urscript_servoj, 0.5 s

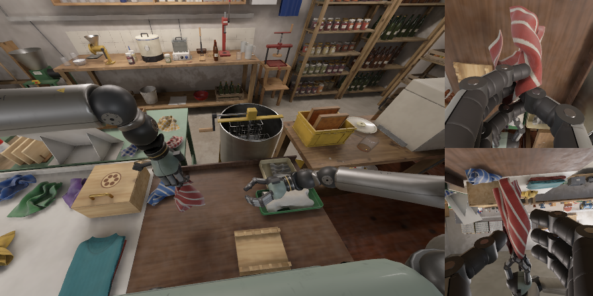R joints 67 71 -108 109 -12 40 -49, 406 -150 200, 0 94 -34, -100 0 0, 26, tips 0 -23 144, 23 21 146, 0 21 146, -23 21 146. L joints 110 41 -102 126 -70 14 -3, 427 106 325, -1 -20 -98, 100 0 -1, 0, tips 0 5 145, 23 3 144, 0 -10 149, -23 6 144. Torso joints 852. Base. Camera 134 -10 779, 68 -7 -73, -11 -99 0
servoj([1.1642, 1.2450, -1.8836, 1.9024, -0.2144, 0.6959, -0.8557]) # right
rq_move(203) # right
set_thumb([0.000, -0.023, 0.144]) # right
set_index([0.023, 0.021, 0.146]) # right
set_middle([0.000, 0.021, 0.146]) # right
set_ring([-0.023, 0.021, 0.146]) # right
servoj([1.9269, 0.7156, -1.7867, 2.1919, -1.2212, 0.2503, -0.0597]) # left
rq_move(255) # left
set_thumb([0.000, 0.005, 0.145]) # left
set_index([0.023, 0.003, 0.144]) # left
set_middle([0.000, -0.010, 0.149]) # left
set_ring([-0.023, 0.006, 0.144]) # left
set_torso([0.852])
set_base([0.000, 0.000, 0.0000])

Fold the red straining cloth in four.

set_thumb([0.000, -0.005, 0.140]) # left
set_middle([0.000, 0.004, 0.144]) # left
set_ring([-0.023, 0.005, 0.144]) # left
set_base([0.000, 0.000, -0.0002])
